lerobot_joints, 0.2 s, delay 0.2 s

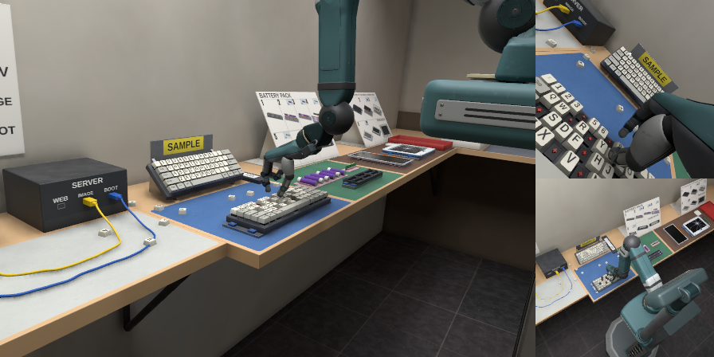R joints 0 55 131 -50 -3, 501 15 872, 14 -3 -99, 99 5 14, 10, tips 15 30 124, 15 65 126, 6 44 74. Torso joints 771. Camera -23 775 1138, 56 -79 -25, -80 -59 6
{"j1.pos": -0.2, "j2.pos": 54.8, "j3.pos": 130.8, "j4.pos": -50.5, "j5.pos": -3.2, "grip.pos": 10, "thumb_x.pos": 14.9, "thumb_y.pos": 29.5, "thumb_z.pos": 124.2, "index_x.pos": 14.9, "index_y.pos": 64.6, "index_z.pos": 125.9, "middle_x.pos": 6.1, "middle_y.pos": 43.8, "middle_z.pos": 74.0, "t1.pos": 770.6}

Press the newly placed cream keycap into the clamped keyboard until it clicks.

{"j1.pos": -0.1, "j2.pos": 53.6, "j3.pos": 131.5, "j4.pos": -50.1, "j5.pos": -3.3, "grip.pos": 11, "thumb_x.pos": 14.7, "thumb_y.pos": 28.7, "thumb_z.pos": 124.6, "index_x.pos": 14.6, "index_y.pos": 64.9, "index_z.pos": 125.9, "middle_x.pos": 5.9, "middle_y.pos": 43.6, "middle_z.pos": 73.2, "t1.pos": 769.6}
